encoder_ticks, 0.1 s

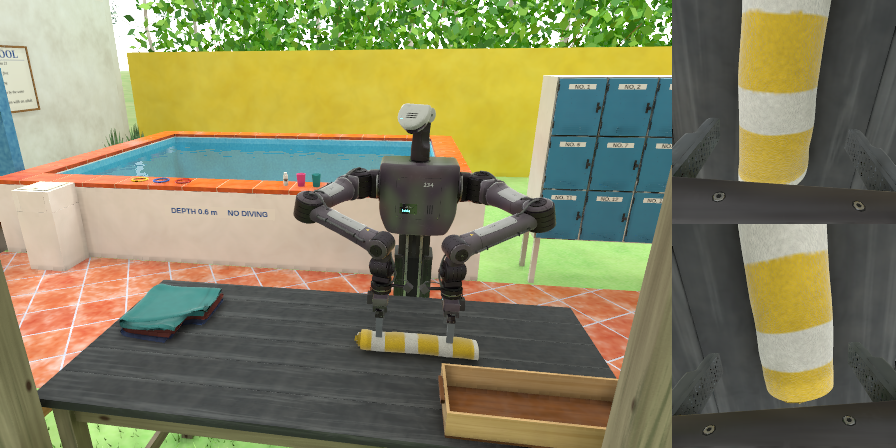R joints 87 32 -105 102 -73 -8 70, 446 -109 82, 4 0 -100, 100 0 4, 110. L joints 89 32 -107 103 -72 -7 71, 446 112 82, 4 0 -100, -100 0 -4, 110. Torso joints 765. Base. Camera 1750 -44 898, -93 -15 -34, -16 99 -1
3041,2409,849,3211,1218,1956,2842,110,3057,2407,827,3215,1229,1964,2851,110,765,0,0,2048

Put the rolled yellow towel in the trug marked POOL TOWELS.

3041,2391,839,3174,1219,1986,2825,110,3049,2397,827,3180,1229,1991,2828,110,769,0,0,2048
